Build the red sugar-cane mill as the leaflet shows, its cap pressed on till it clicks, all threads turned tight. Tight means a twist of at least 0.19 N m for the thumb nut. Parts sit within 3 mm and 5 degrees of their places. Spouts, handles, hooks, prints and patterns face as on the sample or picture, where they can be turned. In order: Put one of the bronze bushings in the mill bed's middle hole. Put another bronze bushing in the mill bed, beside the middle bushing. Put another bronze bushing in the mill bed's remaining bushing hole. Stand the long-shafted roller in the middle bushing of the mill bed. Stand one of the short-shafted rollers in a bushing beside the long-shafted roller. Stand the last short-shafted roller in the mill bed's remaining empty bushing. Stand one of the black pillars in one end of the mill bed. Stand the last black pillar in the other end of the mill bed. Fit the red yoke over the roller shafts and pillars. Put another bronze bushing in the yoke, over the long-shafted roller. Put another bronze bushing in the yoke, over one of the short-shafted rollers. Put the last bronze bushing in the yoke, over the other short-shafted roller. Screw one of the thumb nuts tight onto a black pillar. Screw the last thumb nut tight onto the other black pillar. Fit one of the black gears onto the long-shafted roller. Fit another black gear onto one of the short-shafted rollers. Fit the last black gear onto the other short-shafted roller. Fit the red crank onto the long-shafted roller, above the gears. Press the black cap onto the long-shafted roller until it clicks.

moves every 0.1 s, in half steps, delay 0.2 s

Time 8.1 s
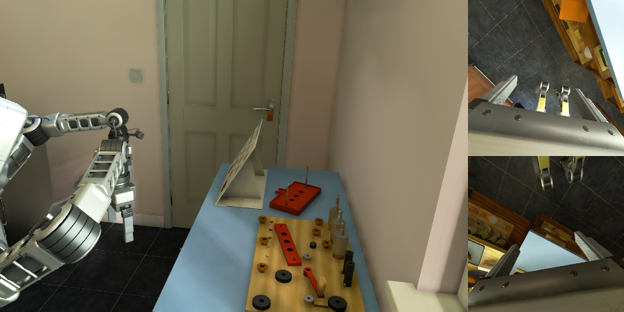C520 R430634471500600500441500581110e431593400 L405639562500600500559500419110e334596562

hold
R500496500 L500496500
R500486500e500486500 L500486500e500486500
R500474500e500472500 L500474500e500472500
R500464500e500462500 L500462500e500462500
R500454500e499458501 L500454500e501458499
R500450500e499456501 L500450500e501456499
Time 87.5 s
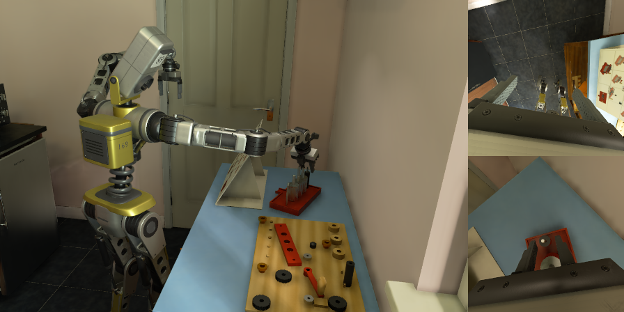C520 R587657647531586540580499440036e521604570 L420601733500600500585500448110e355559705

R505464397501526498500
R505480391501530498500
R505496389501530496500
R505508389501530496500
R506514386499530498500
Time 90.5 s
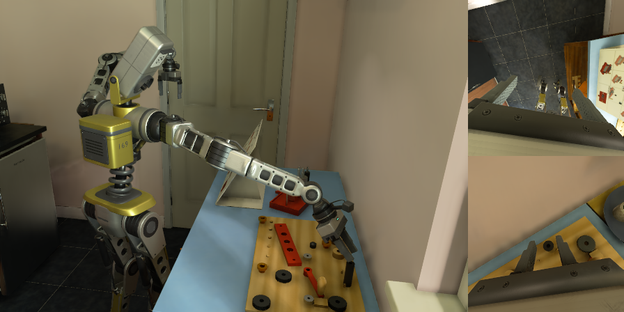C520 R592661488557576470454500411039e494601526 L420601732500600500585500448110e355559705

R498538501e504522507
R498536501e504524505
R498532501
R500528500
R500516500
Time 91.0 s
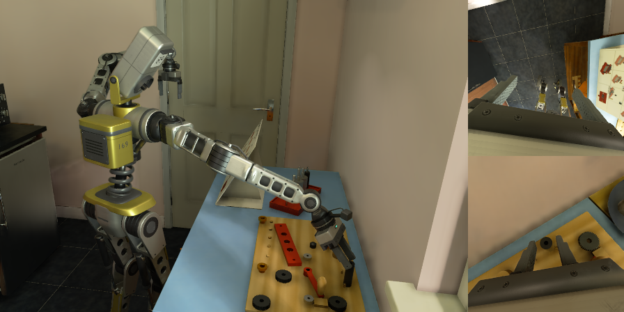C520 R592670488557577470454500411039e496606528 L420601732500600500585500448110e355559705

hold
hold
R499500498500500500461
hold
hold
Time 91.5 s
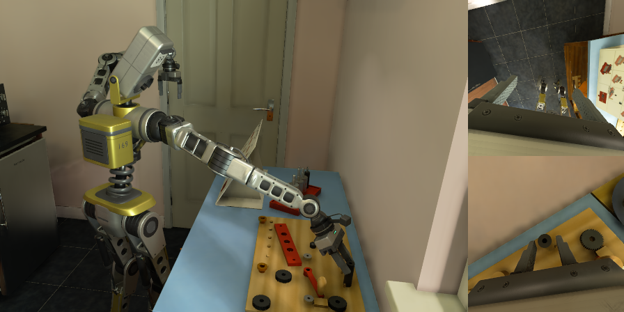C520 R592673488557577470454500411027e496607528 L420601732500600500585500448110e355559705

hold
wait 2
R495488518500496500500
R490474538500490500500
R485462564500482500500
R480460586500476500500e454452469
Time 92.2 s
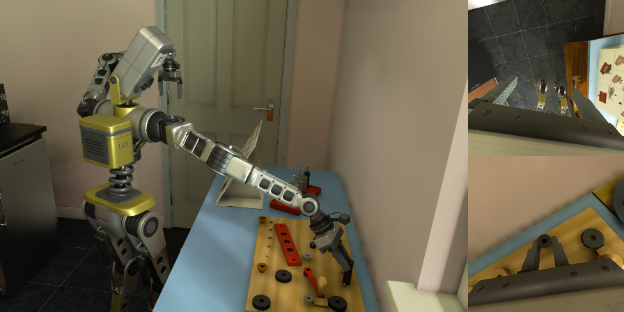C520 R590670492558577472457500410023e493603526 L421601732500600500585500448110e355559705

R477462596500474500500e455458473
R475464598500474500500e463466479
R476468600502474499500e467472484
R476470600502474499500e474478488
R475472598500474500500e479484491
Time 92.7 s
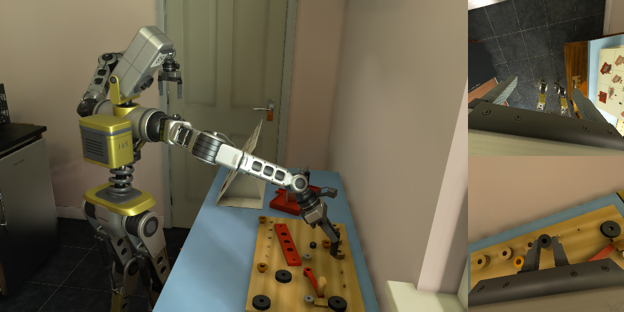C520 R584660518563577486479499402023e483591519 L420601732500600500585500448110e355559705

R474474601500474500500
R474476601502474499500
R476474600502474499500
R474474601500472500500
R473476599500472500500
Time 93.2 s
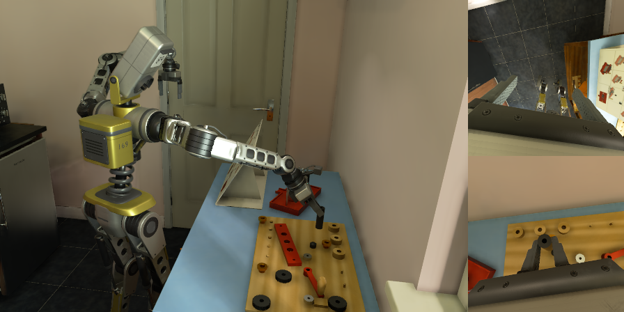C520 R577653545564577502504500400023e479587518 L420601732500600500585500448110e355559705

R473474599500474500500e504504501
R474474601500474500500e509502504
R474474601502474499500e517498510
R471476599502472501500e517502508
R471476599500472500500
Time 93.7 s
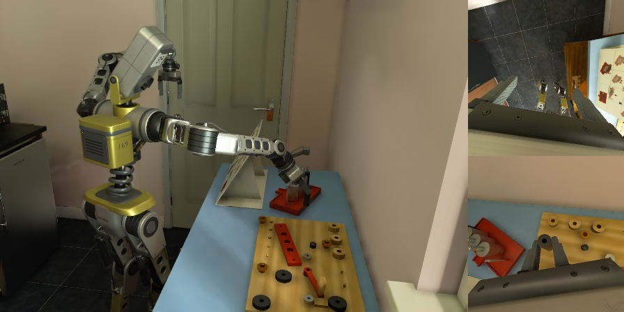C520 R570646573561577518529499404023e481586519 L420601732500600500585500448110e355559705

R472478601500474500500
R474486601500474500500
R473492597502474499500
R478498579502478499500
R484502554500484500500
